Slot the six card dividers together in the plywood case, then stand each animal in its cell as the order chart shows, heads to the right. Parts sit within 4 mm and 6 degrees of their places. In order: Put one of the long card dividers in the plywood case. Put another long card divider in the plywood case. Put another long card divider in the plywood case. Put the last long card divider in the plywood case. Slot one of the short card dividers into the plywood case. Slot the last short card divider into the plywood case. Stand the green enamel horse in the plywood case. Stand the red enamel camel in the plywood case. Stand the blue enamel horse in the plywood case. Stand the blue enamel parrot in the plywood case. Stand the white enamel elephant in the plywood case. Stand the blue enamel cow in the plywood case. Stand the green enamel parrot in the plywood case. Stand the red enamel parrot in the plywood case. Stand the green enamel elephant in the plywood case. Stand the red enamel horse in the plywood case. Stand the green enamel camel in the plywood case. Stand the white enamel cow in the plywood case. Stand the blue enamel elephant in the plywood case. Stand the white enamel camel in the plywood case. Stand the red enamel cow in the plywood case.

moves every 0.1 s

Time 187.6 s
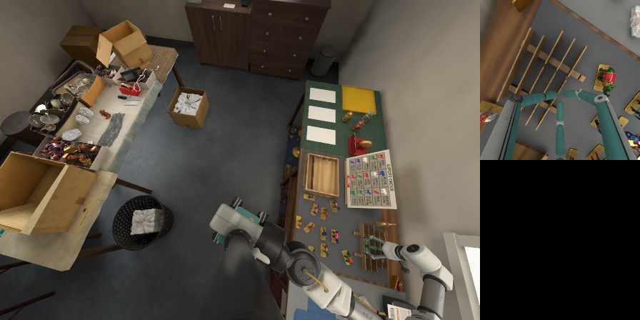C569 R693763224499600500402499521015t500486699i512507700m488507699e630659167 E530569

R498500500
R498507500e504502505
R499516500e505503508
R499522500e508500511
R500521501500500499500e510496513
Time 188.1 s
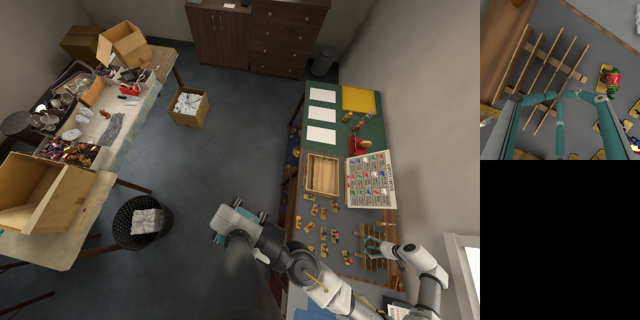C569 R693768224499600500402499521015t500486699i512507700m488507699e631660169 E530569

R498515500e508495510
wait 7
R498498500
hold
hold
Rt500508500i495497500m504497500
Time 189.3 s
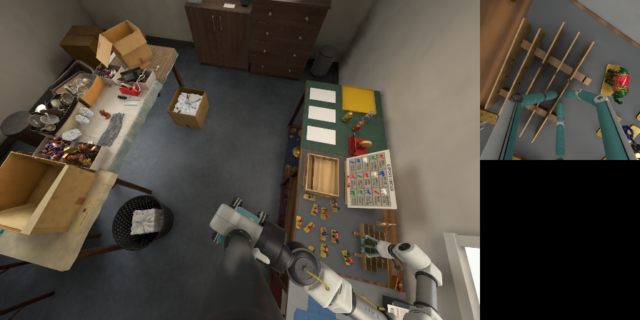C569 R693772224500600500402500521015t500486699i512507700m488507699e633658171 E530569

hold
Rt500508499m504497500
Rt500506498i497498499
Rt500510497i496497498m504497499
Rt500512497i495496498m505496499
Rt500512496i495495497m506494498
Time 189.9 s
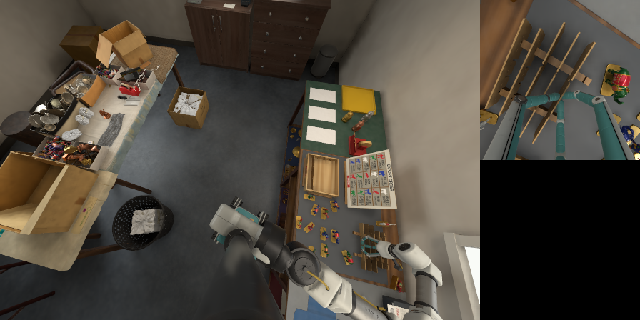C569 R693772224500600500402500521004t500494700i508506700m492506700e633658171 E530569

Rt500513495i495493497m506493498
Ri494492497m506492497
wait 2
R497491500
R497482500
R497471500
R497465500
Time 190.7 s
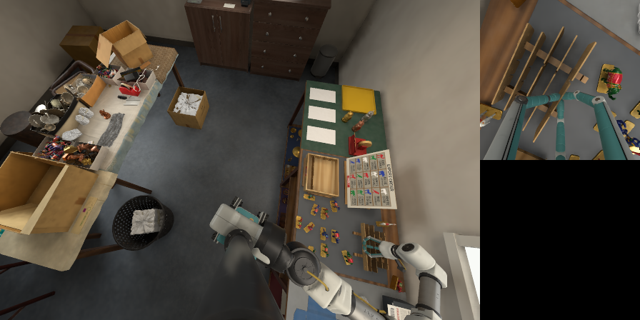C569 R693766224500600500402500521003t500495699i507506700m493506700e631658169 E530569

R498465500
R498471500
R499481500
R499490500
hold
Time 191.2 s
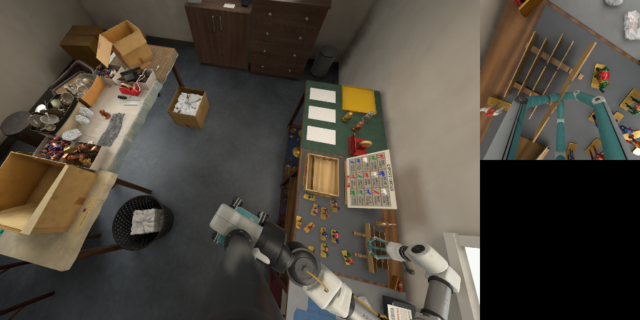C569 R693757224500600500402500521003t500495699i507506700m493506700e629658166 E530569

hold
hold
R494487509
R489478521
R481475542
R474482558500500501500
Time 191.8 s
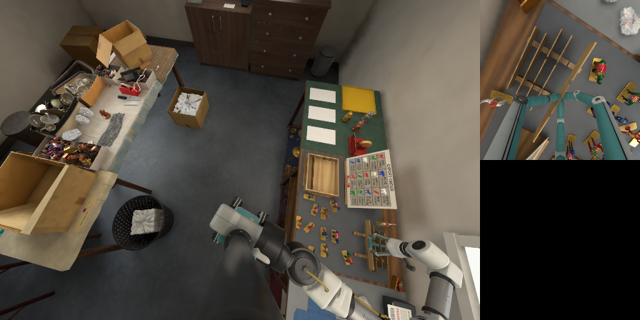C568 R690752231500600500402500521003t500495699i507506700m493506700e630657167 E530569

R470490570
R468495575501500502500
R468498576
R467498576501500502500
R467499575501500502500
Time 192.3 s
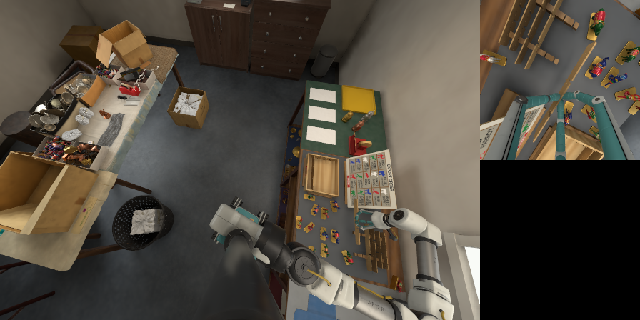C569 R677750262498600500402498521003t500495699i507506700m493506700e641655184 E530569

R467498576e523494555
R467498575502500502500e521492559
R467498575
R468499574
R468498575501500501500
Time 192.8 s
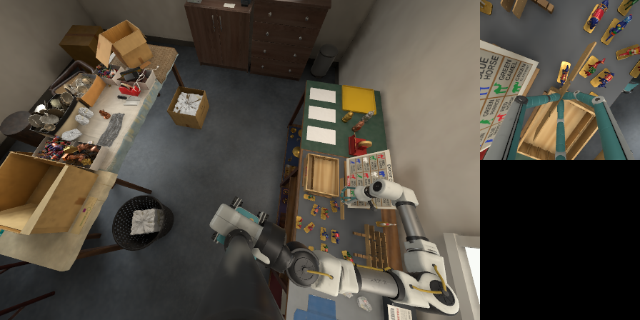C569 R663749294496600501402496521003t500495699i507506700m493506700e649651209 E530569

R467499575501500501500
R467500575502500501500
R467505574502500501500
R470510569e493505567
R476519553e492510553
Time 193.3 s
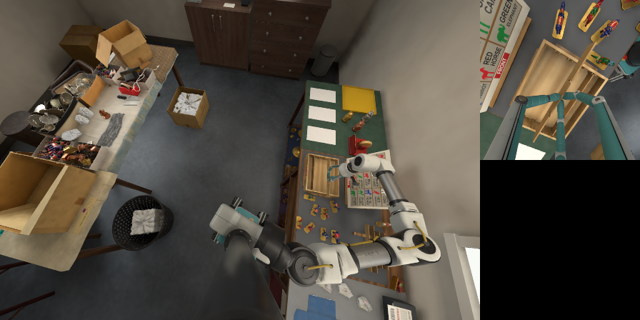C569 R650751326494600502402494520003t500495699i507506700m493506700e650652239 E530569

R484522535e493513536
R491518515e496512518
R496508505501500500500e498505508
Re499501502
hold
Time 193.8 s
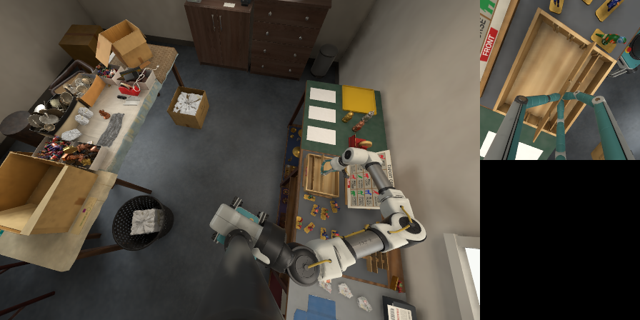C569 R646758335494600503402493521003t500495699i507506700m493506700e648655249 E530569

hold
hold
hold
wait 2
R500498499
hold
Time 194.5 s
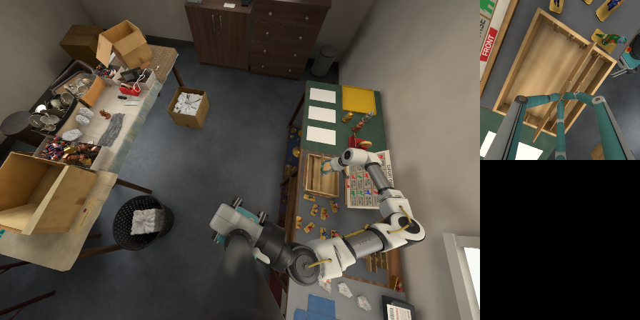C569 R646759335494600503402493520003t500495699i507506700m493506700e648656249 E530569

hold
hold
hold
R498504500
R498510500
R498516500
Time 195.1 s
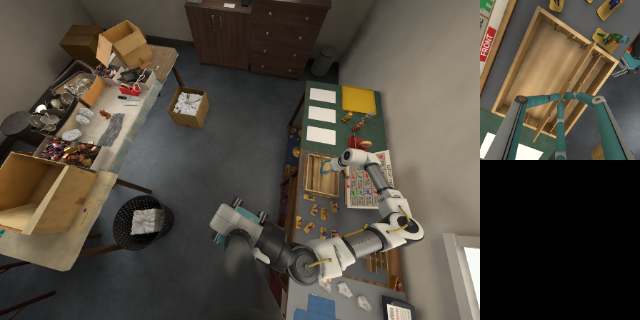C569 R646761335494600503402493520003t500495699i507506700m493506700e648656249 E530569

R498518499
R498518499
R499518499
R499517500
R499515500
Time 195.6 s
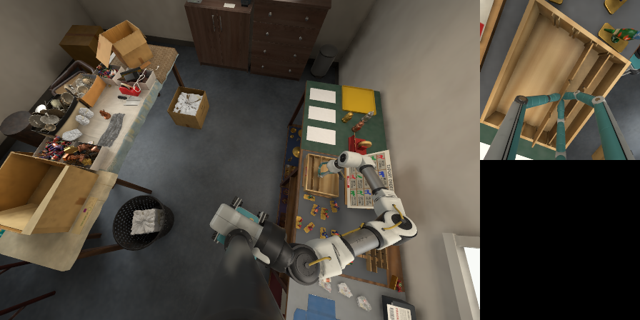C569 R646769335494600503402493520003t500495699i508506700m493506700e647660251 E530569

R499509500
R498504500
hold
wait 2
Rt500501500i500499500m499499500
Rm500499500
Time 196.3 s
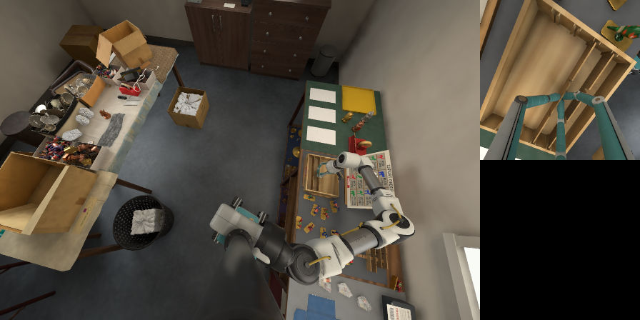C569 R646771335494600503402493520004t500494700i507507700m493507700e647662252 E530569

Rt500499500i501500500m499500500
Ri501500500m499500500
R499497500t500499500i502501500m498501500
R498493499t500498500i502501500m498501500
R498480499t500494500i505502500m495502500
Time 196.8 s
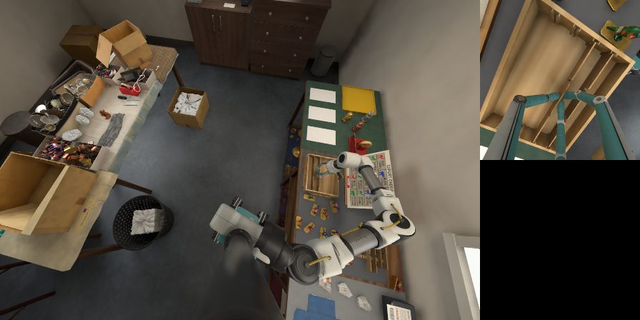C569 R646770335494600503402493520009t500492700i510508700m491508700e647661251 E530569

R500467495t500494499m497501499
R509461478t500496500i502499500m498499500
R519464457m500499499
R527475439m500499500
R531486431
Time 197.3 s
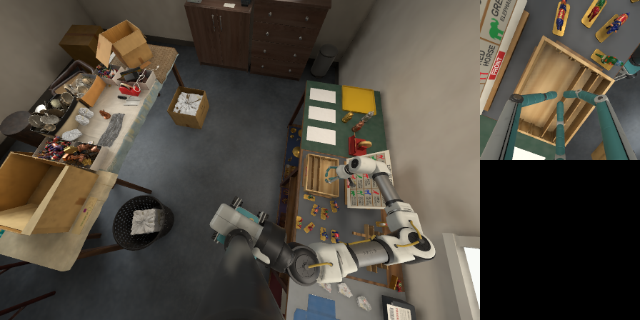C569 R653757321494600504402494521015t500486700i512507700m488508700e650655237 E530569

R532494428499500499500
R532498428
R532499428498500498500
R532499428
R532498428
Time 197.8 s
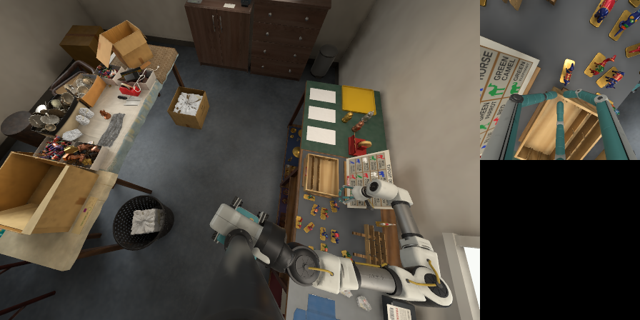C569 R668757290496600502402496521015t500486700i512507700m488508700e649655209 E530569

R532498427499500498500
R532498427
R532498427499500498500
R532498428e482505456
R532499428498500498500e481505461
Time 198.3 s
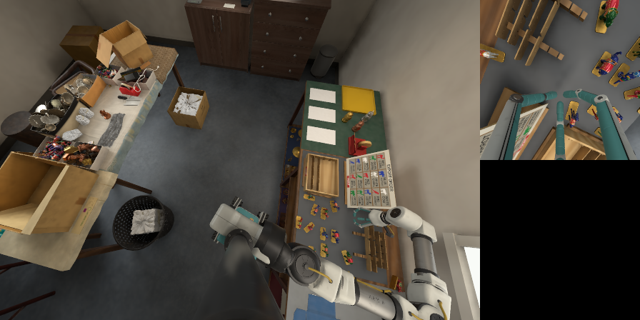C569 R683756259498600502402498521015t500486700i512507700m488508700e642655186 E530569

R532499427e481505465
R532499428e481505470
R532503429499500499500
R530508434
R523516448
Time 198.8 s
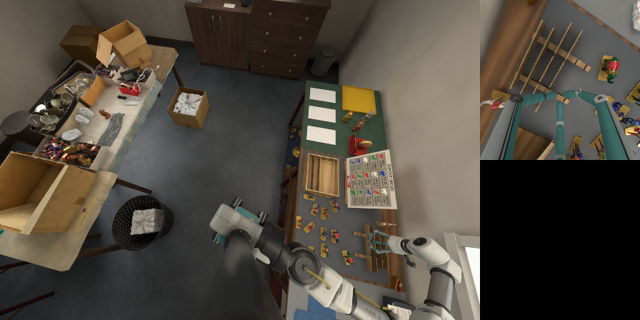C569 R697757229499600500402499521015t500486700i512507700m488508700e634656172 E530569

R514520465
R506516483
hold
hold
R498498500500501499500
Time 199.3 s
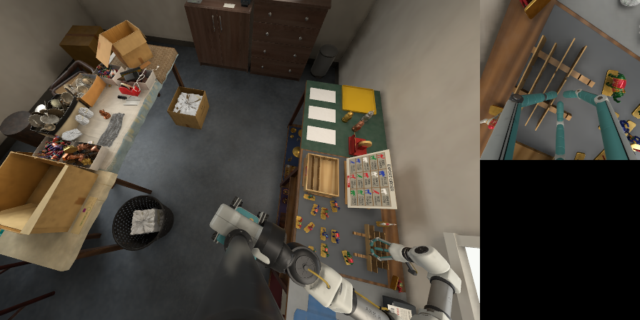C569 R700763222499600500402499521015t500486700i512507700m488508700e634656172 E530569

hold
hold
R499507500
R499516500
R499523501500499500500
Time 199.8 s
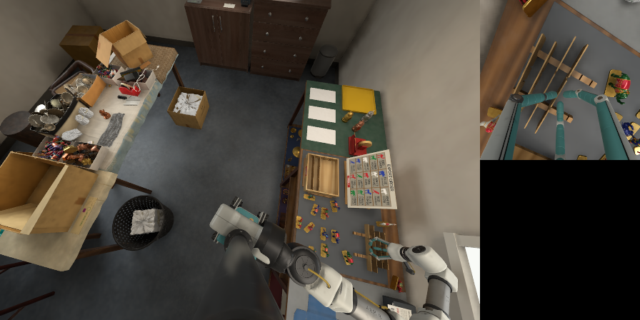C569 R700766222500600500402500521015t500486700i512507700m488508700e634656173 E530569

R499522500
R499514500
R498506500
hold
hold
R498498499
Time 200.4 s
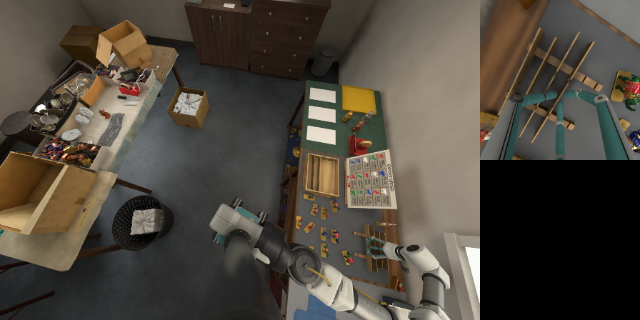C569 R701772222500600500402500521015t500486700i512507700m488508700e636656175 E530569

Rt500508499i495497500m505497500
hold
Rt500508499
Rt500506499i497498499m502498499
Rt500509498i496497498m503497499
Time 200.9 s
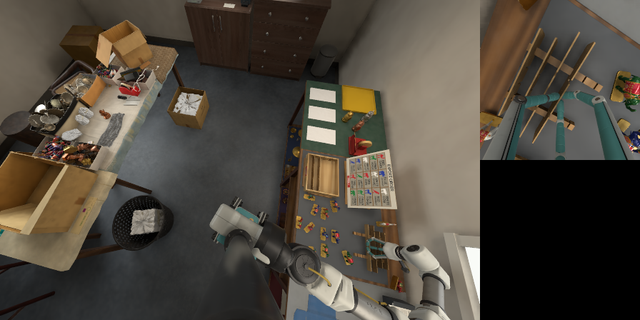C569 R701772222500600500402500521005t500494700i508506700m492506700e636656175 E530569

Rt500510498i495495497m503495498
Rt500511497i494494497m504494498
Rt500512496i494492497m505492497
Rt500512495i494491497m505491497
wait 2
R497490500
R497482500
R498471500
R498465500e493502492
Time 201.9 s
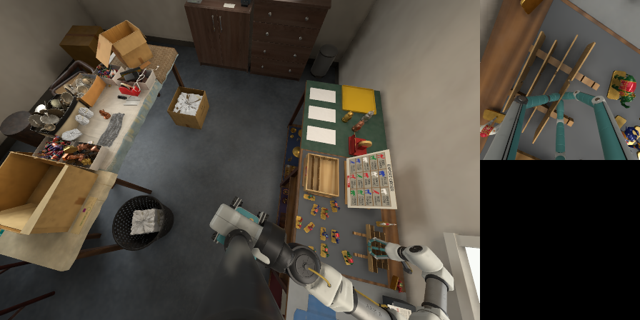C569 R700767222500600500402500521003t500494700i507505700m492505700e635656173 E530569

R498466500
R498471500
R498481500
hold
hold
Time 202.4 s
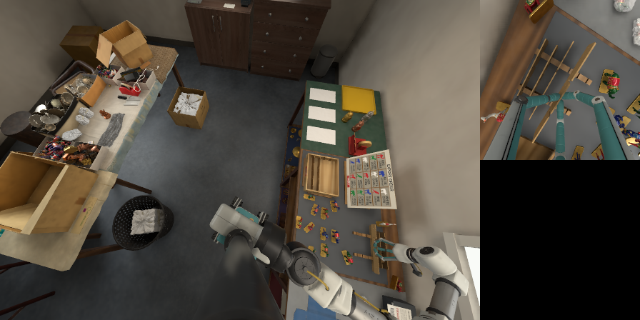C569 R701757222500600500402500521003t500494700i507505700m492505700e632657170 E530569

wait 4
R498498501
hold
hold
hold
R491487507
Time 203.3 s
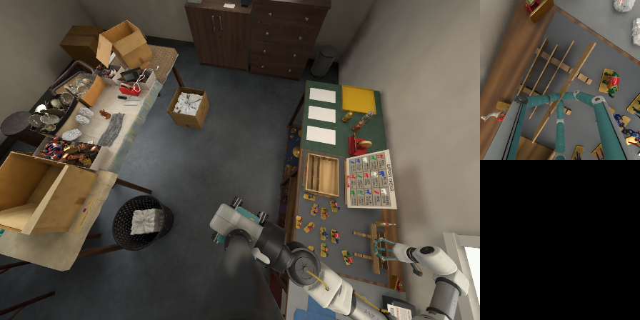C569 R701757223500600500402500521003t500494700i507505700m492505700e633657170 E530569

R482477516
R467475533
R455482546
R449490558500500501500
R451495566
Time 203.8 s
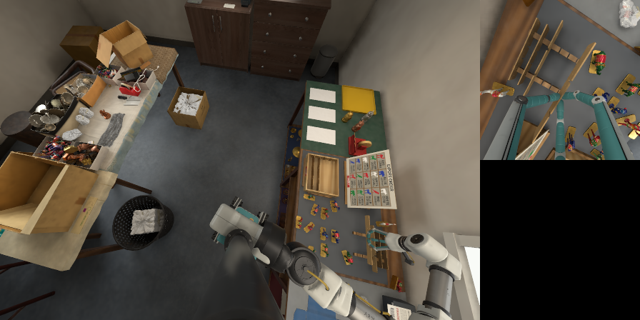C568 R687750237500600500402500521003t500494700i507505700m492505700e632656170 E530569

R456498571500500502500
R462499574
R468499576501500502500
R473499578
R477498579501500502500e526496563
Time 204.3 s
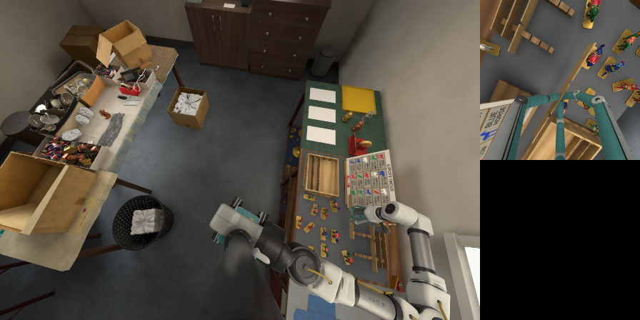C569 R672750269498600500402498521003t500494700i507505700m492505700e643654188 E530569

R479498580e523495569
R480498580e518494570
R480498580501499501500e514497574
R480498580
R480499580
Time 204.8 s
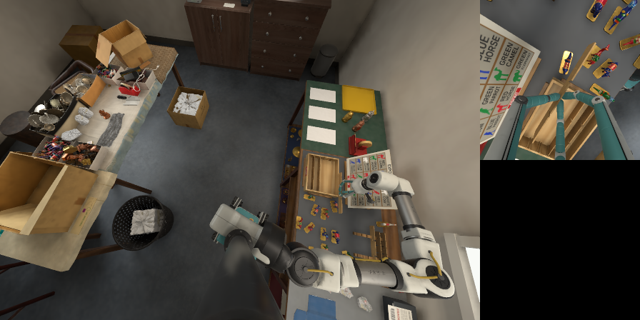C569 R663749303496600500402496520003t500494700i507505700m492505700e650651219 E530569

R480504578501500501500
R481510573
R485519556
R489523537
R494518517
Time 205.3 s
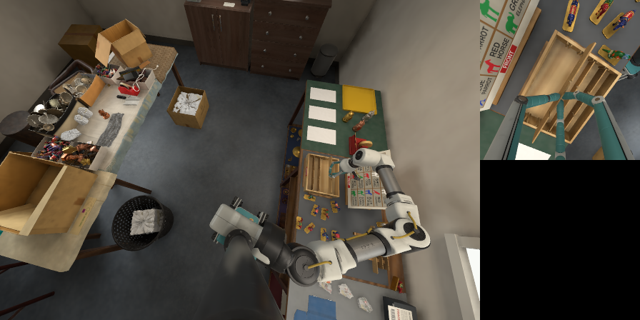C569 R656755331494600500402495520003t500494700i507505700m492505700e648655246 E530569

R497509506
hold
hold
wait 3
R499498499
hold
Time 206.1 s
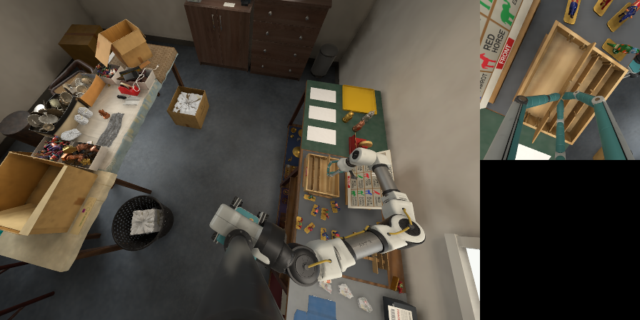C569 R656757333495600501402495520003t500494700i507505700m492505700e648656248 E530569

R499498499
hold
R499499499
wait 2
R499504499
R499510499
R499515499
R498517500
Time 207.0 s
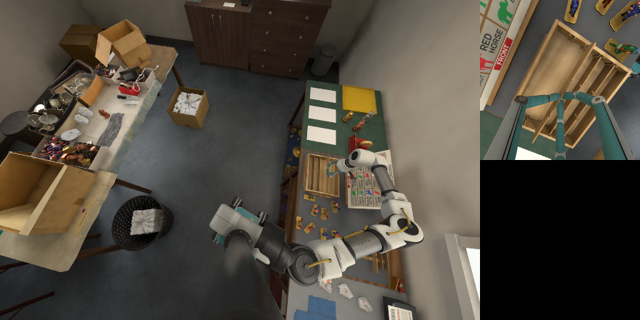C569 R656760332495600501402495520003t500494700i507505700m492505700e648658248 E530569

R498517500
R498518500
R499517499
R499515499
R499509499
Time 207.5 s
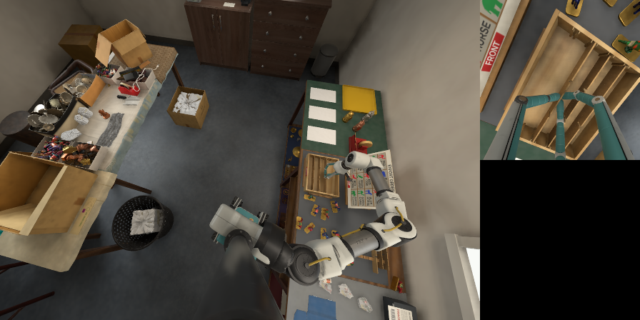C569 R656768332495600501402495520003t500494700i507505700m492505700e647662250 E530569

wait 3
Rt500501500i500499500m500499500
Rt500499500i500500501m501500500
Ri501500500m499500500
Rt500499500i501500500m498500500
R498497500t500498499i502500499m497501499
R498493500t500497500i503501500m497501500
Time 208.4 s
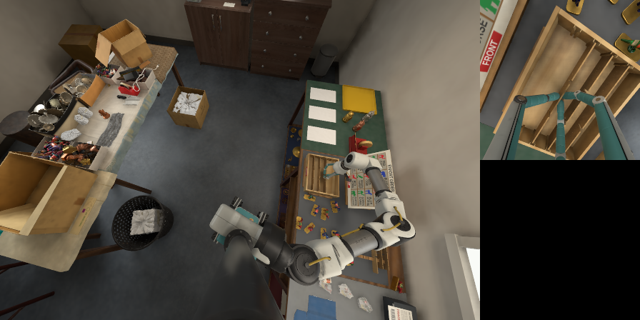C569 R656769332495600501402495520008t500492700i509507700m490507700e647662250 E530569

R498480499t500494500i506502500m495502500
R500467495i504501500m498500500
R508461479i501500500e507481476
R517464458e509482459
R525475440m501499500e509487445
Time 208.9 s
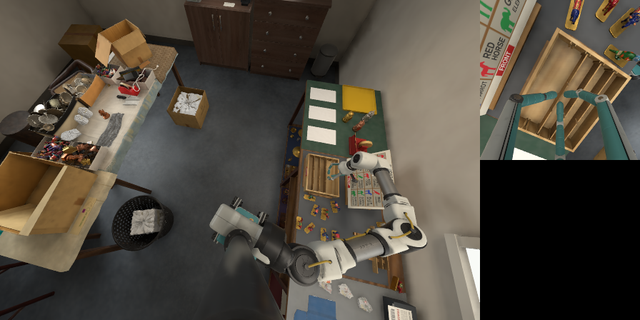C569 R659758326495600501402495520017t500486700i513508700m487508700e649656241 E530569

R529487431e506493438
R531495428499500499500i500499500
R531498428
R530498428
R530498428500500499500
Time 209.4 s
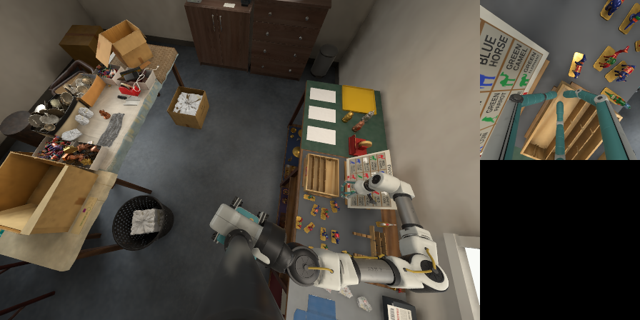C569 R673756297496600501402496520015t500486700i513507700m488507700e650655215 E530569

R531498428
R531499427499501498500
R531498427
R531498428
R531498428499500499500
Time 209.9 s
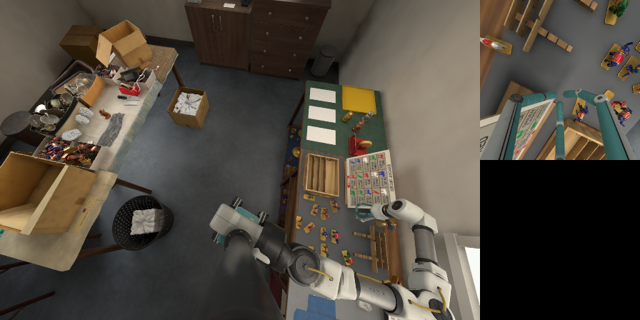C569 R687756266498600501402498521015t500486700i513507700m488507700e645655192 E530569

R531498428499500498500
R530498428
R530499428
R530503429
R528509434500500499500e491503486
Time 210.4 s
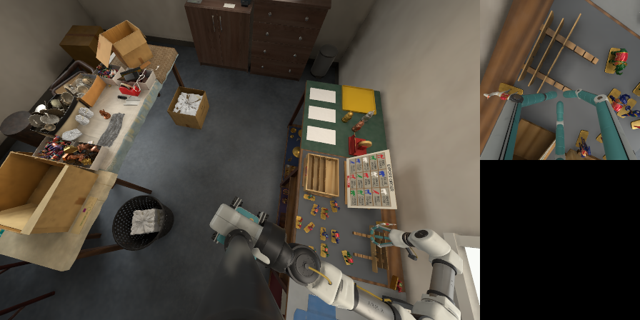C569 R701756235499600500402499521015t500486700i513507700m488507700e638655178 E530569

R522516448e496504495
R514520467e501504503
R506515484e503503507
hold
hold
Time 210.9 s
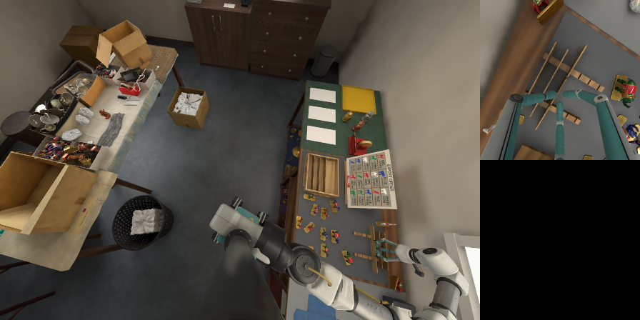C569 R708763221499600500402499521015t500486700i513507700m488507700e637656176 E530569

hold
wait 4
R497498501
hold
hold
hold
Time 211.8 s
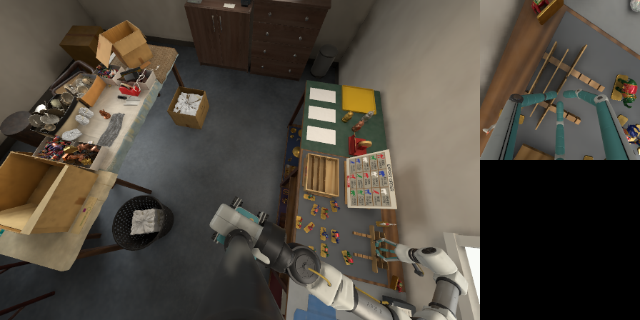C569 R708763221500600500402500521015t500486700i513507700m488507700e637656176 E530569

R499507499
R499516499
R499522499
R499521499
R498514499
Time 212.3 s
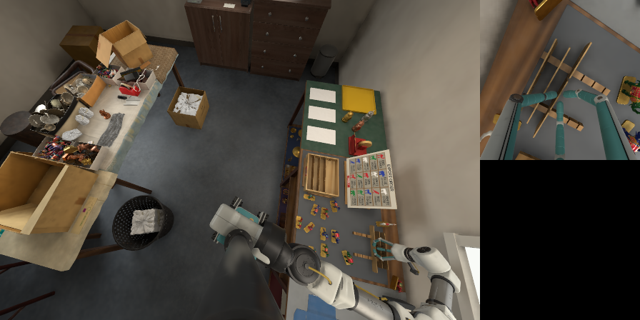C569 R708770221500600500402500521015t500486700i513507700m488507700e638656179 E530569

hold
hold
hold
hold
Rt500509499i495497500m505497500
hold
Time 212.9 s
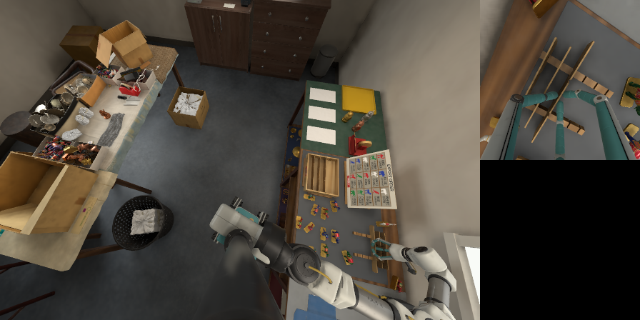C569 R708772221500600500402500521009t500491699i510506700m490506700e639657180 E530569

Rt500508499
Rt500507499i497498499
Rt500510498i495497498m503497499
Rt500511497i494496497m504496498
Rt500513495i494495496m505494497
Ri494493497m506493497
Ri495492497m506492496
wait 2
R497490500
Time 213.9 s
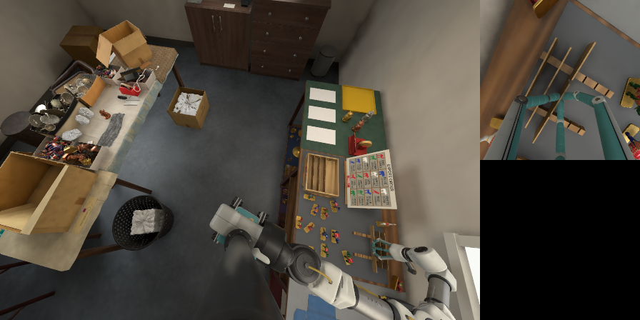C569 R708772221500600500402500521003t500494700i507505699m492505699e639657180 E530569

R497482500
R497471500
R498465501
R498465501
R498470500
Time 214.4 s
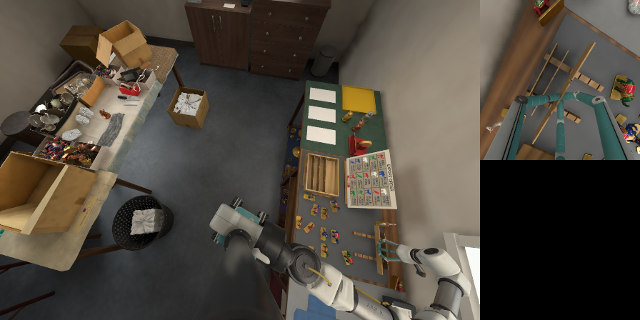C569 R708760221500600500402500521003t500495699i507506699m493506699e636656176 E530569

R498480500
hold
hold
hold
R492488505
R483478512
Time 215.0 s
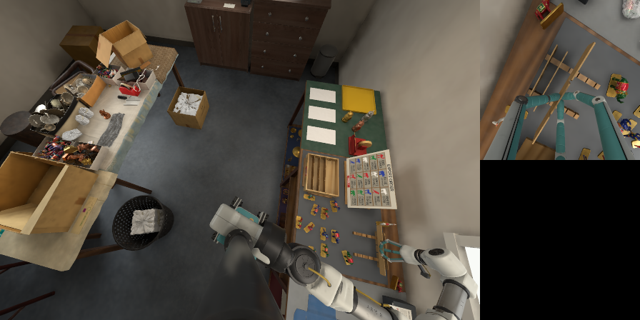C569 R708756221500600500402500521003t500495699i507506699m493506699e635655174 E530569

R468475526e492502491
R455481537
R447489547
R445494551499500501500
R449497557
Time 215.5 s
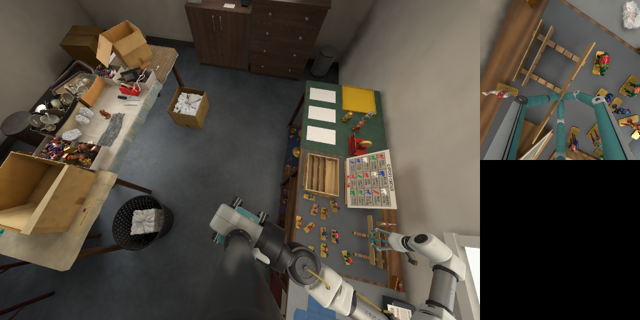C568 R690749237500600500402500521003t500495699i507506699m493506699e633655171 E530569

R455499562
R463499567
R470499569500500501500
R477499572
R482498574
